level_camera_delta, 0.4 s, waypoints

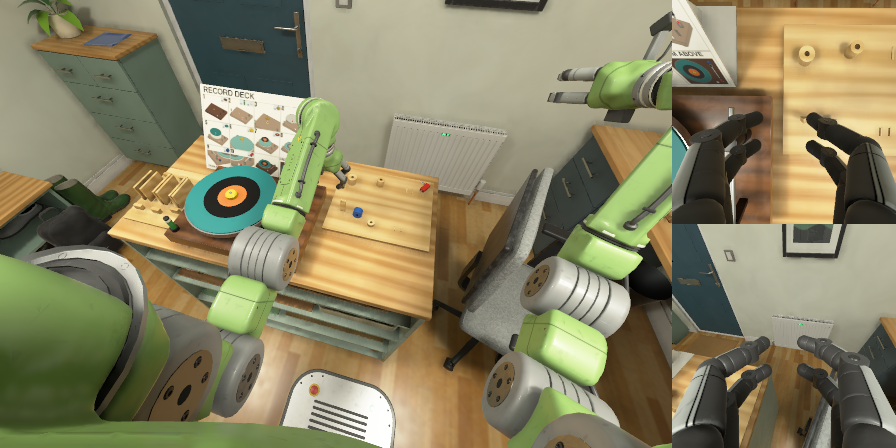R 471 252 518, 3 45 89, 100 0 -4, 30, tips 18 -23 147, 18 23 147, -18 23 147, -18 -23 147. L -22 547 569, 7 95 29, 96 2 -28, 48, tips 19 32 147, 18 -31 147, -18 -35 147, -18 35 147. Base. Head 15 54. Camera 705, 0 81 59, 100 0 0

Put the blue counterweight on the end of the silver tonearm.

R500501501499500500501t500500500i500500500m500500500r500500500 L591561485495502500502t500500500i500498500m500501500r500499500 B500500500
